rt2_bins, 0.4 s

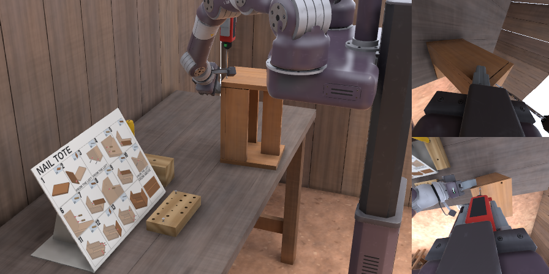R 394 -324 1215, 2 -1 -100, 0 -100 1, 46. L 418 -297 1020, -5 -78 -63, 4 -63 78, 0. Base. Camera -185 1350 1663, 33 -84 -42, -93 -36 0

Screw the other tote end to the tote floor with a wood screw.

0 128 128 128 128 128 128 157 126 128 128 128 128 128 255 128 128 128
